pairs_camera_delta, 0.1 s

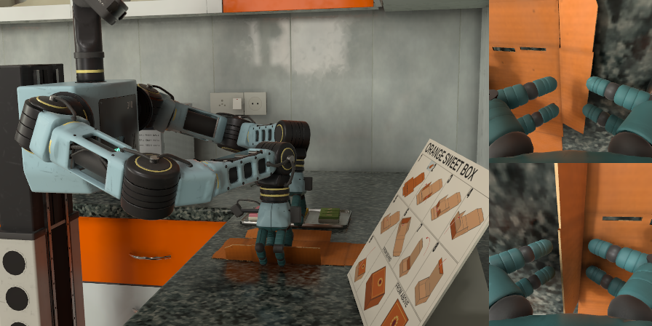R 62 210 1323, 1 100 9, 23 -9 97, 36, tips 19 -26 110, 19 26 111, -19 26 111, -19 -27 111. L 106 154 1506, -2 100 -2, 23 3 97, 29, tips 19 24 110, 19 -21 109, -19 -21 109, -19 22 110. Base. Camera 1283, -2 -99 -16

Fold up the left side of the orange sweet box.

R: position x=+0 y=+7 z=+1 rotation rx=-0.7 ry=-0.1 rz=+0.1 grip=+6 thumb thumb_x=+0 thumb_y=+0 thumb_z=+0 index index_x=+0 index_y=+7 index_z=+5 middle middle_x=+0 middle_y=+7 middle_z=+4 ring ring_x=+0 ring_y=+1 ring_z=-1 | L: position x=+3 y=+19 z=+13 rotation rx=+1.1 ry=+0.0 rz=-0.2 grip=+7 thumb thumb_x=+0 thumb_y=+3 thumb_z=+0 index index_x=+0 index_y=-5 index_z=+2 middle middle_x=+0 middle_y=-5 middle_z=+2 ring ring_x=+0 ring_y=+4 ring_z=+1
